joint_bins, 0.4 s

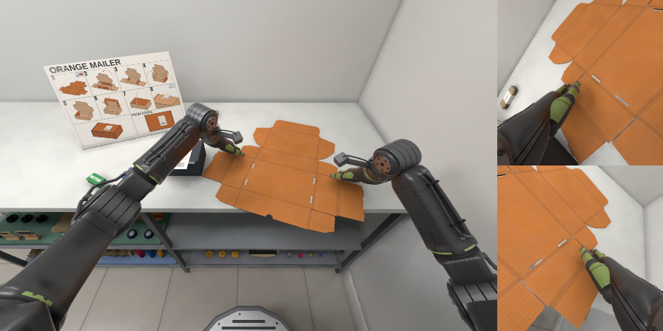R joints 25 41 -16 110 40 -102 33, 441 -300 821, -31 6 -95, 94 -14 -32, 30, tips 55 104 74, 27 143 96, 4 154 100, -18 145 97, -40 121 87. L joints 58 14 -47 70 44 -87 7, 574 91 821, -27 16 -95, -83 46 31, 30, tips 55 -104 74, 27 -143 97, 4 -155 101, -18 -145 98, -40 -121 87. Torso joints 369. Base. Head 0 47. Camera 99 0 1338, 68 0 -73, 0 -100 0

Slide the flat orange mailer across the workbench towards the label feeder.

127 128 128 131 128 127 130 77 128 128 128 128 128 128 128 128 128 128 128 128 128 128 128 126 129 128 134 128 126 131 78 128 128 128 128 128 128 129 129 128 128 128 128 128 128 128 128 128 128 128 128 128
